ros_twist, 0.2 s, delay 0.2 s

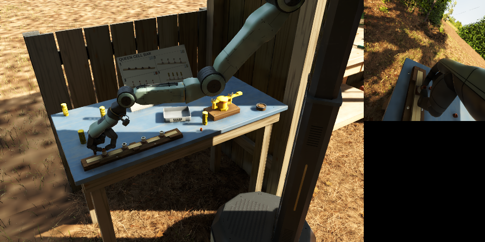R 683 399 887, 0 0 -100, 83 55 0, 3, tips 22 39 128, 25 69 130, 8 53 78, -14 50 70. Base. Camera -4 1171 1641, 33 -78 -53, -93 -38 -2

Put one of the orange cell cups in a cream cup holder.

twist: {linear: {x: 0.000, y: 0.000, z: 0.000}, angular: {x: 0.00, y: 0.00, z: 0.00}}
gripper: {position: 0.009}
thumb: {thumb_x: 0.000, thumb_y: 0.012, thumb_z: -0.001}
index: {index_x: 0.000, index_y: 0.000, index_z: 0.000}
middle: {middle_x: 0.000, middle_y: -0.005, middle_z: 0.025}
ring: {ring_x: 0.000, ring_y: -0.005, ring_z: 0.020}
cmd_vel: {linear: {x: 0.000, y: 0.000}, angular: {z: 0.00}}
